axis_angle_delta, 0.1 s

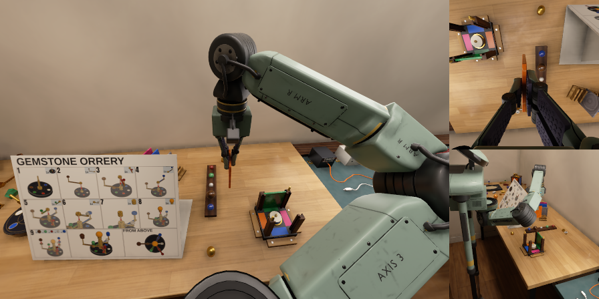R 552 26 232, 1 1 -100, -10 100 0, 5. Base. Camera 242 9 513, 78 8 -62, 10 -99 0

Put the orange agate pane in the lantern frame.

position: -2.4 -5.1 0.3; rotation: -0.18 0.14 0.97 3.1; gripper: 0.0
base: 0.0 0.0 0.0
